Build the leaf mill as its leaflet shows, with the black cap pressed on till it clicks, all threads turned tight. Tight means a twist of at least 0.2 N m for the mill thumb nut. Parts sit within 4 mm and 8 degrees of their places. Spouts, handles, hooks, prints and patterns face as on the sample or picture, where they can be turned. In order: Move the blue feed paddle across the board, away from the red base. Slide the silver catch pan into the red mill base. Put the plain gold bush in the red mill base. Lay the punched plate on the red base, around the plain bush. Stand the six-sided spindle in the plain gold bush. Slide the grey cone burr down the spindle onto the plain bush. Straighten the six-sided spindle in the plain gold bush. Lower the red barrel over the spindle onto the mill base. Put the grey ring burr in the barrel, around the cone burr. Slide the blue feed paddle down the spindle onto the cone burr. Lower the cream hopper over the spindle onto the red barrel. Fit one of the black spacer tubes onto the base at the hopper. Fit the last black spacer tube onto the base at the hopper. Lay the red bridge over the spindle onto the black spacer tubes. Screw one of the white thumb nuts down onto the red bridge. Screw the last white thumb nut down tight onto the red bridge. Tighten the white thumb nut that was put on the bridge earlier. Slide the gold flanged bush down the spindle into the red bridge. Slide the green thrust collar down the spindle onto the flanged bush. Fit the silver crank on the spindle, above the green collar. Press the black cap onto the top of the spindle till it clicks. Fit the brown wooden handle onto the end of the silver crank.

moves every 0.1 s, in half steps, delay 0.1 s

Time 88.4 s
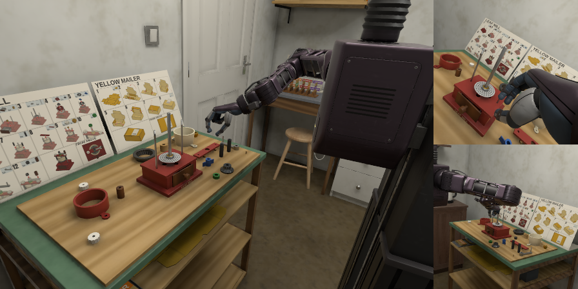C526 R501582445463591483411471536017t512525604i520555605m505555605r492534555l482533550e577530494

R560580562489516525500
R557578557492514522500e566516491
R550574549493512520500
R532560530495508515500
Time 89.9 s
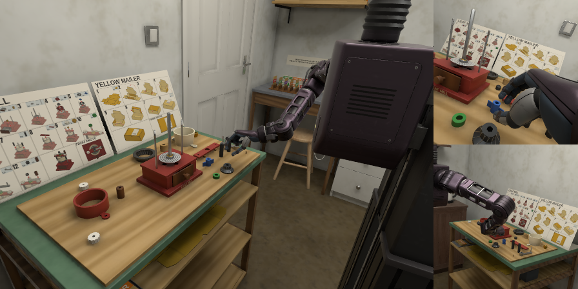C526 R515606461442580482425457551019t512523605i520555605m505555605r492534555l482533550e597540491

hold
hold
R489514501
R482528503
R478536505
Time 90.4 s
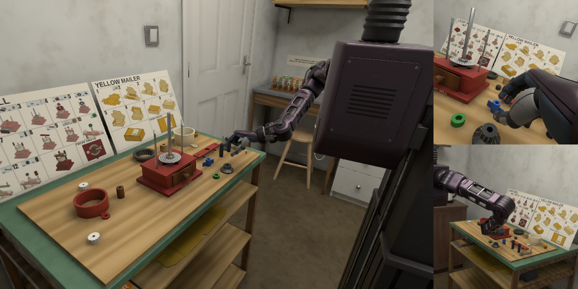C526 R514607461442580482425457550019t512523605i520555605m505555605r492534555l482533550e597540491

R479536503
R486530501
R493526499
R498520499
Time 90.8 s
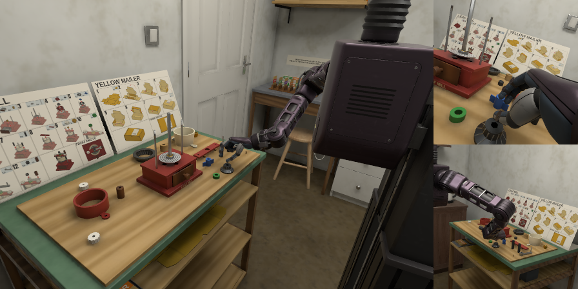C526 R510614462442580482425457550019t512523605i520555605m505555605r492534555l482533550e591545491

R500518500
R501512498
hold
Rt499498500
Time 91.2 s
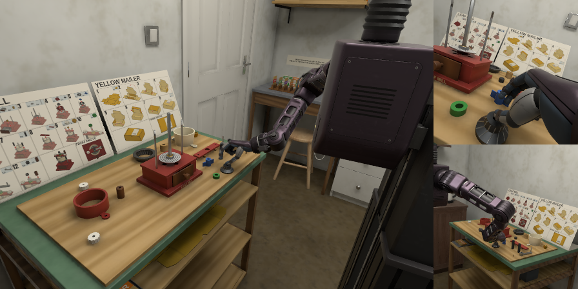C526 R511617462442580482425457550017t514525604i520555605m505555605r492534555l482533550e590547490

hold
Rt498496501
R507502492
R520500486t498495501
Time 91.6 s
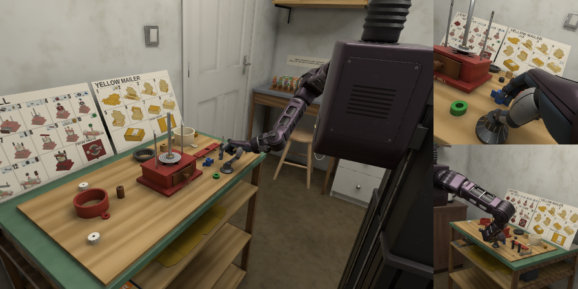C526 R511617462442580482425457551017t514526604i520555605m505555605r492534555l482533550e590547490

R531502479e508498499
R532502478t498493501
R524500481t498492501
Rt498491501
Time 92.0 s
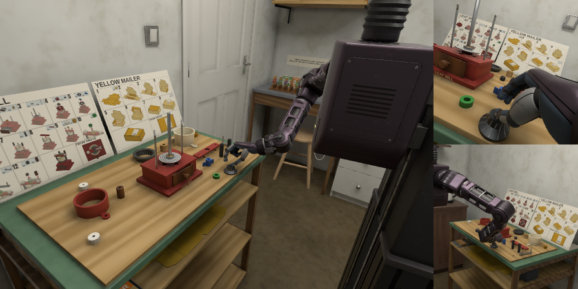C526 R516617459442580482425457551016t513526604i520555605m505555605r492534555l482533550e592547490

R507494495
R505480497t498492501
R510470495
R514468493t500499501
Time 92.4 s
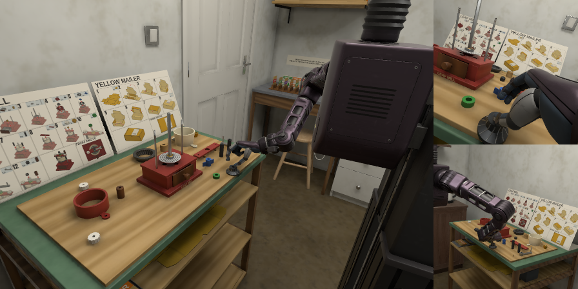C526 R517615458442580482425457550022t512520604i520555605m505555605r492534555l482533550e593546490

R512478495t501504500
hold
Rt501504499
hold
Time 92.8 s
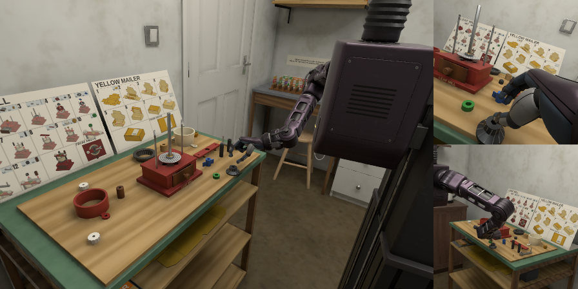C526 R519611458442580482425457551021t512522605i520555605m505555605r492534555l482533550e597543490

hold
Rt500491500i498502500m498501500
Rt501483501
Rt502486502i498502500
Rt502490501
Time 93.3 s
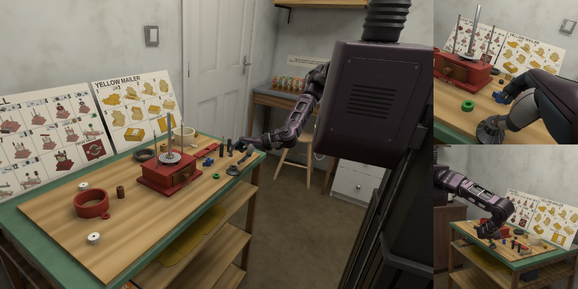C526 R519611458442580482425457551032t513512605i518557605m504556605r492534555l482533550e597543490

Rt501492500
Rt500491500
Rt499492499
Rt499492499
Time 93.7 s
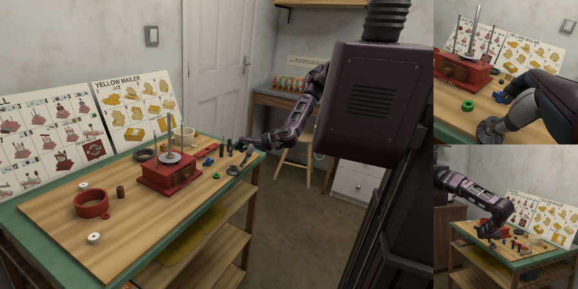C526 R519611458442580482425457550044t514500606i518558605m503556605r492534555l482533550e597543490

Rt499493498
hold
hold
Rt500512500i502498500m502500500
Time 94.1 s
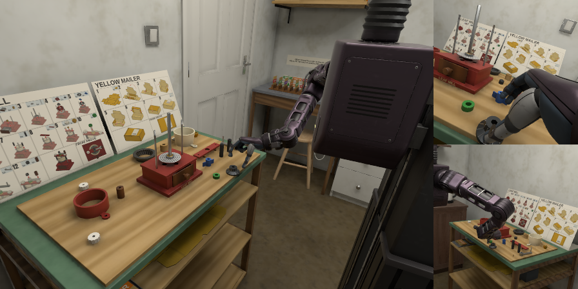C526 R519611458442580482425457551051t513493604i518558605m503556605r492534555l482533550e597543490

Rt500514500
Rt500513500
Rt500511500
Rt500513500
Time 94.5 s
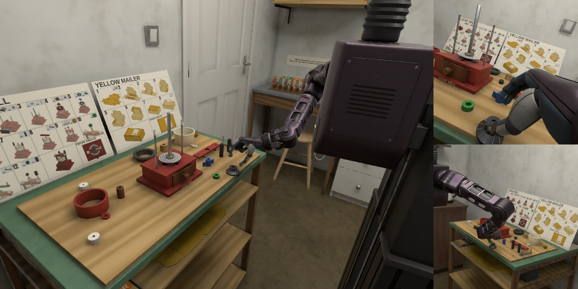C526 R519611458442580482425457551036t513507604i520556605m505556605r492534555l482533550e597543490

Rt500513500
Rt500504500i500498500m500498500
R497500500t501514497i499492498m500492497r500500499l500500499
R488506505t500504499i500498499m500498499r500500501l501500500
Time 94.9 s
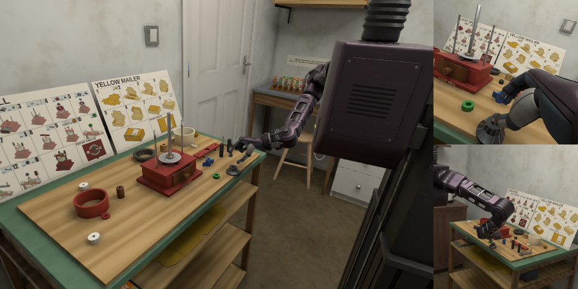C526 R519611458442580482425457550024t513519604i520555605m505555605r492534555l482533550e597543490

R478514507t501514497i500496499m500496498r500500499l500500499
R479520506t499498502i501505502m500505502r500500501l500500501
R487522502i500504501
R494522500t499494502i500504501
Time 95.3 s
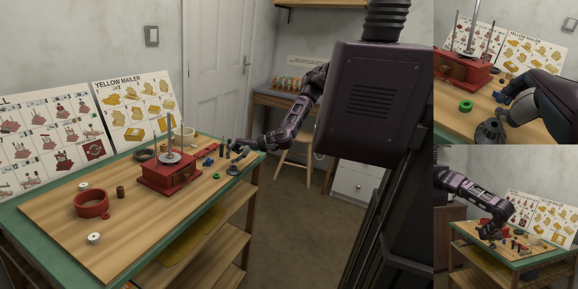C526 R516614459442580482425457550013t513527604i520553605m505553604r492534555l482533550e594545490

R498518499
R501512498
hold
hold
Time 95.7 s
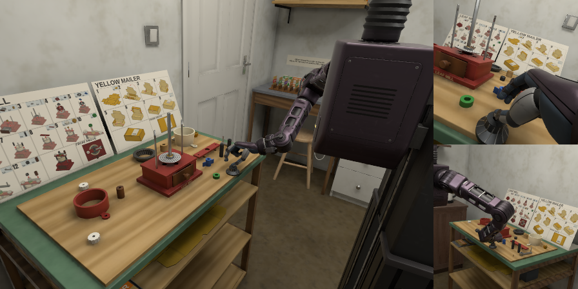C526 R516617459442580482425457550017t514526604i520555606m505556605r492534556l482533550e593547490

Rt498496500
R504502495
R507502492t498495501
R507502492t498495501
R505498494t498494501
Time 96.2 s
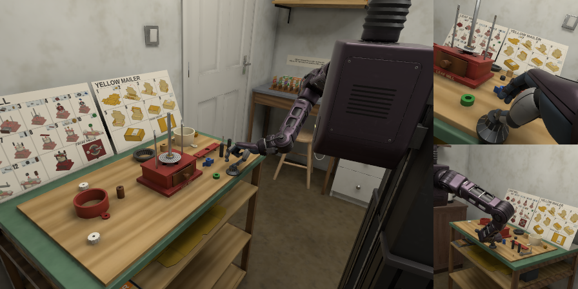C526 R517617459442580482425457551017t513526604i520555606m505556605r492534556l482533550e593547490

R507486495
R508472497t498494501
R511468496
R512474495t501501500
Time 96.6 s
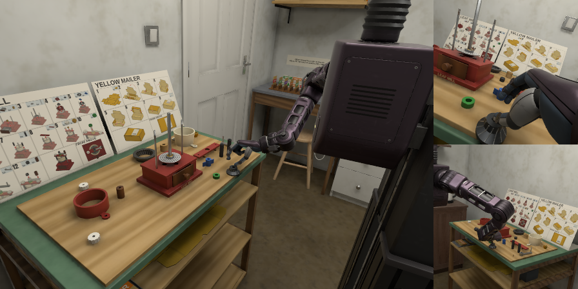C526 R518614458442580482425457551023t511520605i520555606m505556605r492534556l482533550e595545490

R510484495t501503500
hold
hold
hold
hold
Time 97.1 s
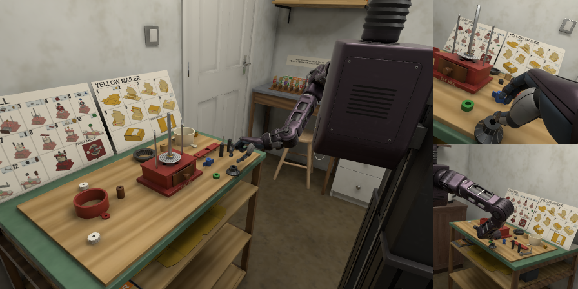C526 R520611458442580482425457551020t512523605i520555606m505556605r492534556l482533550e597543490

Rt500494500i498502500m498501500
Rt501485500
Rt502483501
hold
Rt501492501
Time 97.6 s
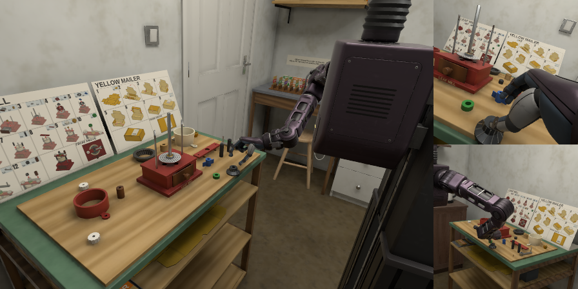C526 R520611458442580482425457551034t513511605i518557606m504557605r492534556l482533550e597543490

Rt500492500
Rt499492499
Rt499490498
hold
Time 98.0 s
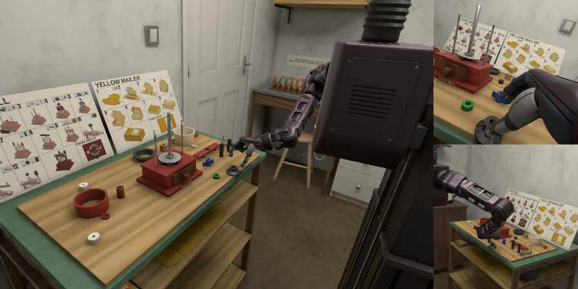C526 R520611458442580482425457551046t513499605i518557606m503557605r492534556l482533550e597543490

hold
Rt500512500i502498500m502499500
hold
Rt500511500
